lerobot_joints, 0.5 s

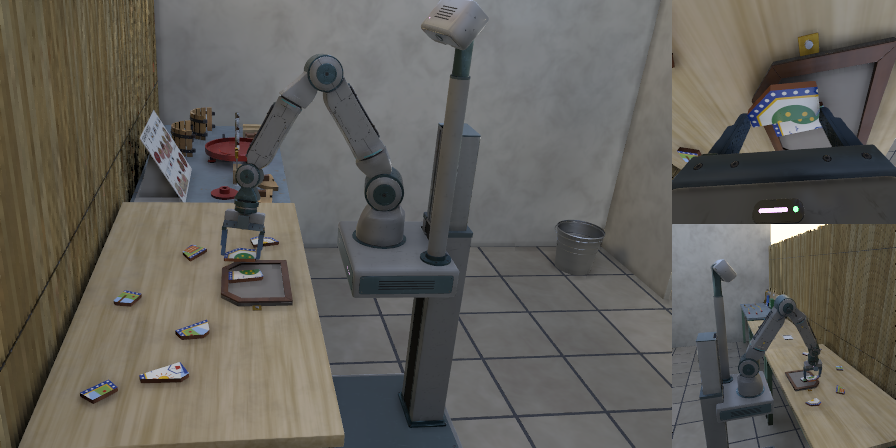R joints 10 26 16 126 19 23 -97, 478 82 65, 11 25 -96, -99 12 -8, 89. Torso joints 528. Base. Camera 467 1766 895, -14 -91 -40, -99 13 6
{"j1.pos": 10.2, "j2.pos": 25.6, "j3.pos": 16.2, "j4.pos": 126.4, "j5.pos": 18.9, "j6.pos": 22.7, "j7.pos": -96.9, "grip.pos": 81, "t1.pos": 528.2, "forward.pos": 0.0, "left.pos": 0.0, "turn_left.pos": 0.0}

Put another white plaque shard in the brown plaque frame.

{"j1.pos": 21.2, "j2.pos": 31.1, "j3.pos": 25.4, "j4.pos": 125.2, "j5.pos": 23.0, "j6.pos": 27.5, "j7.pos": -110.5, "grip.pos": 69, "t1.pos": 528.2, "forward.pos": 0.0, "left.pos": 0.0, "turn_left.pos": 0.0}
